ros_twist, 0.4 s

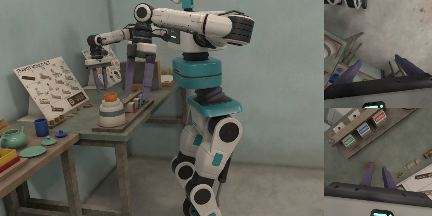R 484 -265 104, -3 7 -100, 95 30 -1, 32. L 406 421 233, 20 6 -98, -26 97 0, 128. Base. Camera 571 1492 496, -22 -93 -29, -97 24 -6

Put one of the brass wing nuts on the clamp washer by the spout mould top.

right_twist: {linear: {x: 0.223, y: -0.016, z: -0.027}, angular: {x: -0.12, y: -0.02, z: -0.85}}
right_gripper: {position: 0.032}
left_twist: {linear: {x: 0.000, y: 0.000, z: 0.000}, angular: {x: 0.00, y: 0.00, z: 0.00}}
left_gripper: {position: 0.128}
cmd_vel: {linear: {x: 0.000, y: 0.000}, angular: {z: 0.000}}
